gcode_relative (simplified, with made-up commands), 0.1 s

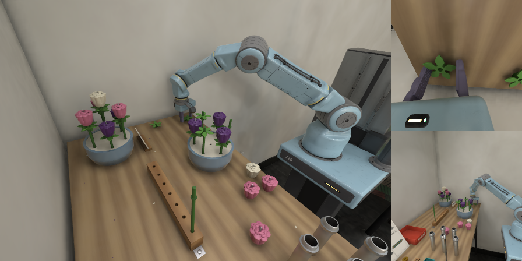R 484 -465 16, -2 5 -100, 96 28 -1, 51. Base. Camera 870 260 482, -45 -71 -54, -85 52 3

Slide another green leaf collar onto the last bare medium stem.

G91 G1 X0.0 Y0.6 Z7.2 A0.0 B0.0 C-0.2 S46.6
